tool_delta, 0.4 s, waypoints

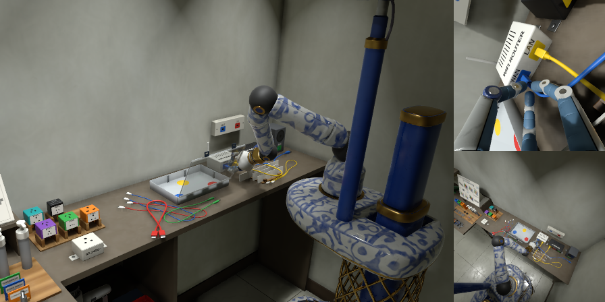R 63 717 1661, -54 56 63, 37 83 -43, 9, tips 0 -13 146, 11 5 146, -10 6 146. Base. Camera 1556, 2 36 93, 100 -5 0

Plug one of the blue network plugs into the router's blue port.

R501500482500500500512t500496500i506505501m495502501
